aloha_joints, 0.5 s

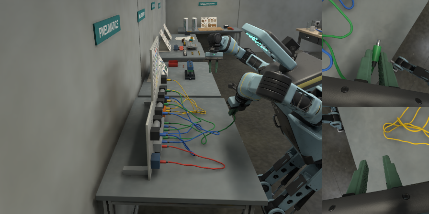R joints 141 77 -85 102 115 -109 -54, 411 -414 280, 2 24 -97, 100 -3 1, 27. L joints 151 31 -112 135 91 -41 38, 356 7 170, 18 -48 -86, -93 -37 1, 13. Torso joints 408. Base. Camera 654 1273 761, 6 -91 -40, -100 -6 -2
[2.644, 0.537, -1.949, 2.363, 1.587, -0.719, 0.670, 0.11, 2.464, 1.344, -1.480, 1.787, 2.014, -1.901, -0.951, 0.24, 0.408, 0.000, 0.000, 0.000]

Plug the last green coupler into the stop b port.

[2.637, 0.879, -1.812, 2.403, 1.617, -1.055, 0.828, 0.00, 2.465, 1.344, -1.480, 1.787, 2.014, -1.902, -0.951, 0.24, 0.408, 0.000, 0.000, 0.000]
